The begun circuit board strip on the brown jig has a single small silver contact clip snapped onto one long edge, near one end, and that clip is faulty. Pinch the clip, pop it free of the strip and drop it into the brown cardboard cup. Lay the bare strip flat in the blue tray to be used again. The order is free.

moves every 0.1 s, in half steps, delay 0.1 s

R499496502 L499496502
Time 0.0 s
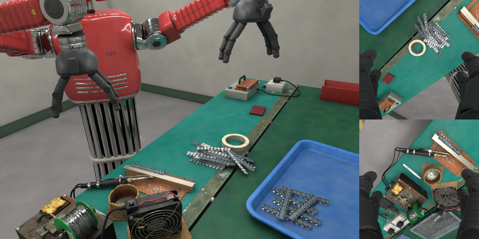C527 R439567404500600500598500518126t518426647i518574647m482574647r482426647e362520430 L548547437500600500402500482126t518574647i518426647m482426647r482574647e552507517

L499498502
L499504502e507520495
R500496503e500506500 L500508503e511536493
Re501508498 L502514501e511542493
Re501510498 L500516500e509542492
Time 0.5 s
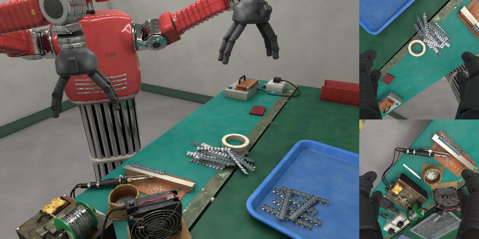C527 R439567404500600500598500518126t518426647i518574647m482574647r482426647e362521429 L548549437500600500402500482126t518574647i518426647m482426647r482574647e554513516

R499494502e501512498 L499520502e509544492
Re503514500 L500526503e509550492
Re504516498 L500528503e508554491
R500496503e504520498 L499532502e509558489
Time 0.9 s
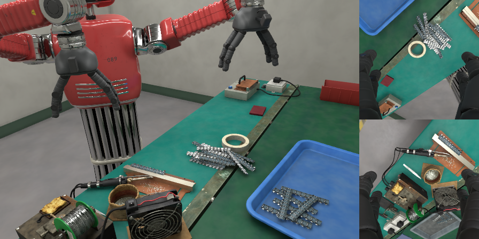C527 R439566404500600500598500518126t518426647i518574647m482574647r482426647e362523429 L548553437500600500402500482126t518574647i518426647m482426647r482574647e555520515

Re504520498 L499534502e509558489
Re504522498 L500538503e509562489
Re505524497 L502538501e508562488
Re505524497 L500542500e508564488
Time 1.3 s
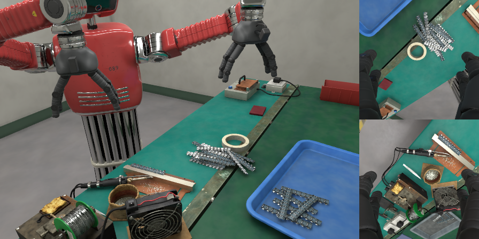C527 R439566404500600500598500518126t518426647i518574647m482574647r482426647e363527429 L548562437500600500402500482126t518574647i518426647m482426647r482574647e557533513

Re507522498 L499540502e508562488
Re507522498 L500538503e506558490
Re508524497 L500538503e507552492
Re507522498 L499540502e505544497
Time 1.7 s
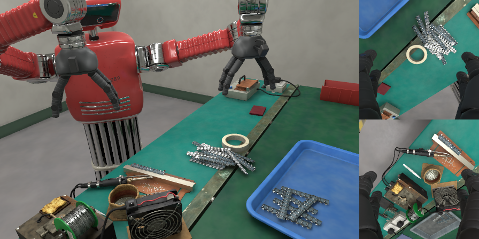C527 R439566404500600500598500518126t518426647i518574647m482574647r482426647e364532428 L548571437500600500402500482126t518574647i518426647m482426647r482574647e559547510

Re507522498 L497540503e504540498
Re508524497 L499536502e504540498
Re508522497 L500532503e504538498
Re507520498 L500530503e503534500
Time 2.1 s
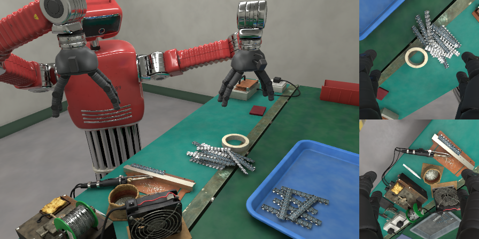C527 R439566404500600500598500518126t518426647i518574647m482574647r482426647e366537428 L548581437500600500402500482126t518574647i518426647m482426647r482574647e560557510

R500498503e508520499 L500526503e503532497
Re508518499 L500522503e503530497
Re506514500 L499518502e501524498
Re503510500 L497512503e501516498
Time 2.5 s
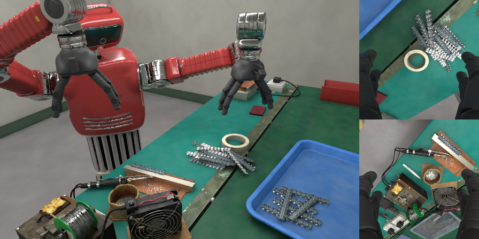C527 R439566404500600500598500518126t518426647i518574647m482574647r482426647e368541427 L548587437500600500402500482126t518574647i518426647m482426647r482574647e561564510

R499498502 L499508504e502512501
L500506503e502510501
Le500502500
L499498502
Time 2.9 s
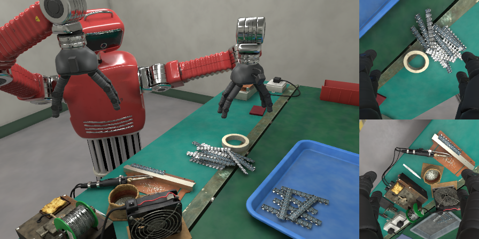C527 R439566404500600500598500518126t518426647i518574647m482574647r482426647e369543427 L548590437500600500402500482126t518574647i518426647m482426647r482574647e561567510

hold
hold
hold
hold
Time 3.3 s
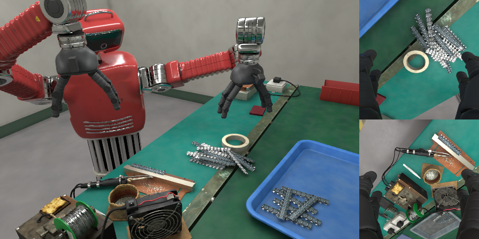C527 R439566404500600500598500518126t518426647i518574647m482574647r482426647e369543427 L548590437500600500402500482126t518574647i518426647m482426647r482574647e561566510

hold
hold
hold
hold
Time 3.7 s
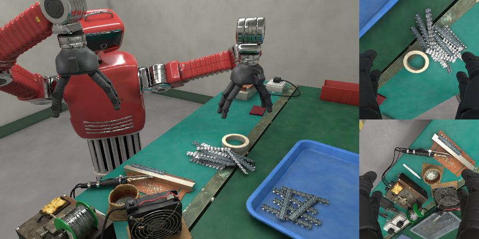C527 R439566404500600500598500518126t518426647i518574647m482574647r482426647e369543427 L548590437500600500402500482126t518574647i518426647m482426647r482574647e561567510

hold
hold
hold
hold
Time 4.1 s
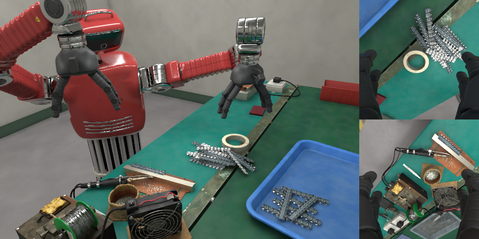C527 R439566404500600500598500518126t518426647i518574647m482574647r482426647e369543427 L548590437500600500402500482126t518574647i518426647m482426647r482574647e561567510

Rt500503500i500497500m500497500r500503500 L494498500500498500500t500496500i500504500m500504500r500496500
R500498503500500497500t500507500i500493500m500493500r500507500e493494502 L490500499500496500500t500493500i500507500m500507500r500493500
R502500501501500496500t500510500i500491500m500491500r500509500e489492504 L480504496499494502500t500491500i500509500m500509500r500491500
R502500501501500493500t500510500i500490500m500490500r500510500e487490502 L471506494499490502500t500490500i500510500m500510500r500490500
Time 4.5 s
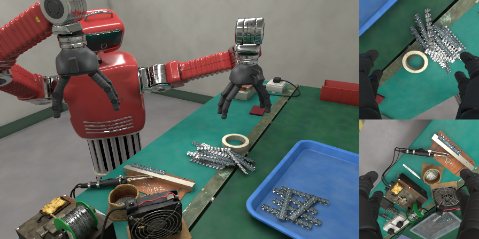C527 R439567404501600500598499518124t518430647i518570647m482570647r482430647e368543427 L547590437500600500402500481123t518570647i518430647m482430647r482570647e561566510

R502500501502498491500t500509500i500490500m500490500r500510500e483494501 L461508490499486502500t500491500i500510500m500510500r500490500
R502500501502498491500t500506500i500490500m500490500r500510500 L454510489499482502500t500493500i500510500m500510500r500490500
R504502501502500489500t500505500i500489500m500489500r500511500e481500497 L445514487499480502500t500495500i500511500m500511500r500489500
R504502501503500487500t500505500i500489500m500489500r500511500 L441516486499478502500t500495500i500511500m500511500r500489500
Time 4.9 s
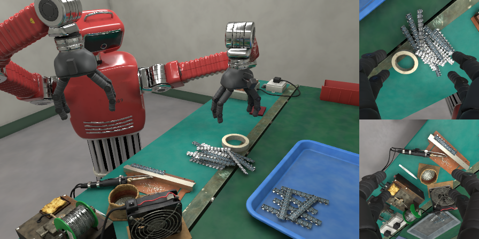C527 R440567404507600502598492519097t518443647i518555647m482555647r482445647e364541428 L538593434499600499405499469096t518557647i518444647m482444647r482556647e560566507

R503504500503498484500t500507500i500489500m500489500r500511500 L436516485499478502500t500494500i500511498m500511498r500489498
R506506500504498483500t500507500i500489500m500489500r500511500e474510491 L438516483497478503500t500493499i500511493m500511493r500489493
R506504500504498483500t500508500i500489500m500489500r500511500 L439516485497478503500t500492500i500511489m500511489r500489489
R506502502503498484500t500508500i500489500m500489500r500511500 L438514486497478503500t500491497i500510487m500510487r500490487
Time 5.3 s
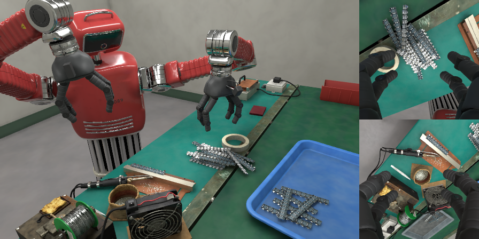C527 R441569404518598504596482519078t518450647i518544647m482544647r482456647e360543426 L526597431498600498411498455077t518550647i518458644m482458644r482542644e559564503

R507504501504498483500t500509500i500489500m500489500r500511500 L438514483497478503500t500491493i500510490m500510490r500490490
R507506498504498483500t500508500i500489500m500489500r500511500 L438516483499478502500t500491490i500510495m500510495r500490495
R506506500504498483500t500509500i500488500m500488500r500512500 L439516485499478502500t500491488i500510498m500510498r500490498e485484471
R504504501504498483500t500510500i500488500m500488500r500512500 L438514486497476503500t500491491i500505500m500505500r500495500
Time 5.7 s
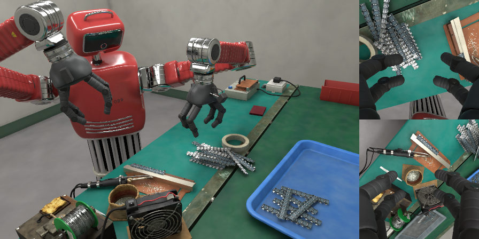C527 R443570403530595507593469520054t518461647i518531647m482531647r482469647e355547424 L512601428497600497419496441051t518538640i518471631m482471631r482529631e556562497

R504504501503498484500t500511500i500492500m500492500r500508500 L441514486497476503500t500491495i500505500m500505500r500495500
R507504501503498484500t500511499i500494499m500494499r500506499e482530487 L439516485497478503500t500493498
R507504501504498483500t500511499i500496499m500496499r500504499 L438516483497478503500t500494500
R506506500506500484500t500506500 L439514485497478503500t500495500
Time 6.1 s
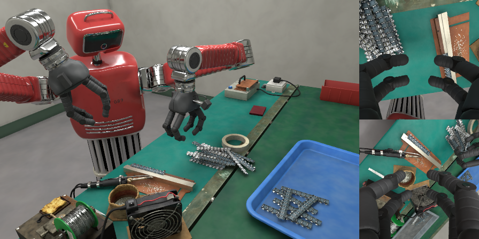C527 R445571403541590510588457520030t518474647i518519647m482519647r482481647e350553422 L499605424497600495431494428033t518527631i518478631m482478631r482522631e552559490

R506506500504500483500t500505500i500498500m500498500r500502500 L438516486499478502500t500496499i500502499m500502499r500498499
R506504502503498484500t500504500 L441516486499478502500t500495498i500506497m500506497r500494497
R504504501503498484500t500506498i500492497m500492497r500508497 L444518486497480503500t500499500i500499500m500499500r500501500e475486468
R506504500504498483500t500501500i500499500m500499500r500501500 L452518488497482503500i500498501m500498501r500502501
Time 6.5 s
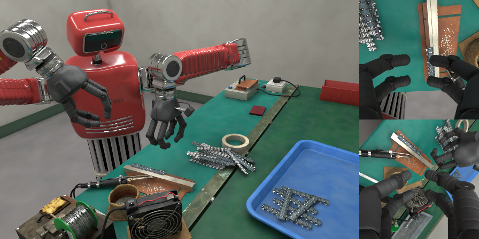C527 R447573403552584513582446519019t518482646i518516646m482516646r482484646e346559420 L485609421497600493445492417024t518521630i518481630m482481630r482519630e547557481

R507506501504498483500t500502499i500497499m500497499r500503499 L458522490499486502500
R506504500503498484500t500507498i500491497m500491497r500509497 L468526491499490502500
R507504501503498484500t500500501i500503501m500503501r500497501 L480530496499492502500
R504502501505498485500 L487532500499494502500
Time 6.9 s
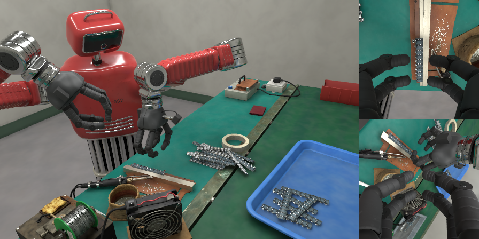C527 R448575403562577516574436519008t518487645i518511645m482511645r482489645e342565418 L476614418496600492454491412026t518521631i518479631m482479631r482521631e542555475

R503502500503498487500 L494532500
R504504501502500489500 L499530502
R503502503502500491500 L502524501500500500500
R502500501502500494500 L499518502
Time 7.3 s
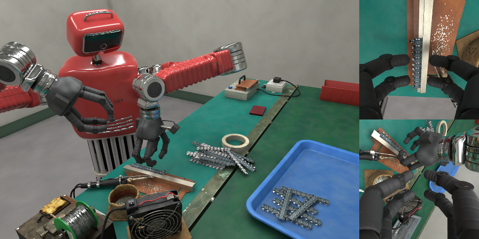C527 R450576403569570518567428518015t518485647i518516646m482516646r482484646e340570417 L474622418496600491457490410026t518521631i518479631m482479631r482521631e542558473

R502498501501500496500 L499512502
L500506503
L500502503
hold
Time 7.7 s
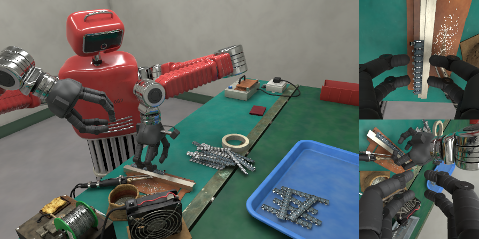C527 R450576403572567519565426517015t518484647i518516646m482516646r482484646e339572417 L474625418496600491457490410026t518521631i518479631m482479631r482521631e542560472

hold
hold
hold
hold
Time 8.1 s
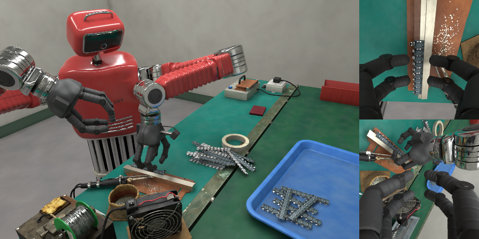C527 R450576403572567519565426517015t518484647i518516646m482516646r482484646e339572417 L474625418496600491457490410026t518521631i518479631m482479631r482521631e542560472

R500496503 L500494503
R500494503
hold
L499496502
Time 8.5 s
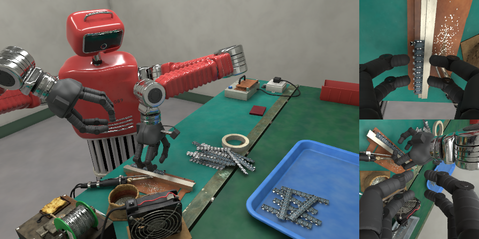C527 R450576403572567519565426517015t518484647i518516646m482516646r482484646e339572417 L474625418496600491457490410026t518521631i518479631m482479631r482521631e542560472

hold
hold
L497500503
L495504503
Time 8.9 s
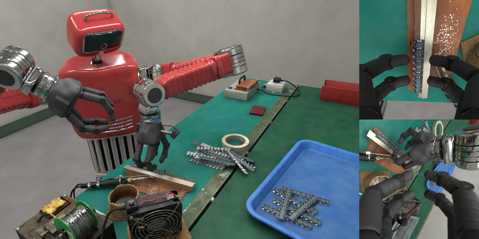C527 R450576403572567519565426517015t518484647i518516646m482516646r482484646e339572417 L474625418496600491457490410026t518521631i518479631m482479631r482521631e542560472

L495506503
L495504503
L495504503e495498496
L495506503e495498496
